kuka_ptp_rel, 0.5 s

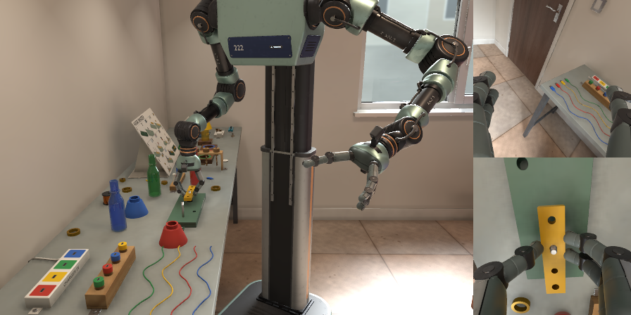R joints -36 3 110 2 -73 61, 204 -252 58, 1 -1 -100, 50 -86 1, 22, tips 0 -18 145, 12 21 146, -12 21 146. L joints -37 59 105 16 14 142, 467 383 301, 88 -37 -29, -28 -91 32, 126, tips 0 75 145, 12 -74 147, -12 -74 147. Torso joints 917. Base. Camera 1205 618 577, -80 -53 -28, -54 84 -2

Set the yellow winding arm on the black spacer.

R: PTP_REL {A1 0.01, A2 -0.11, A3 -0.34, A4 -0.09, A5 0.34, A6 -0.05}
R: GRIP(7.7)
R: SET_thumb({thumb_x 0.0, thumb_y -15.3, thumb_z 6.2})
R: SET_index({index_x 0.0, index_y 12.6, index_z 4.5})
R: SET_middle({middle_x 0.0, middle_y 10.9, middle_z 4.3})
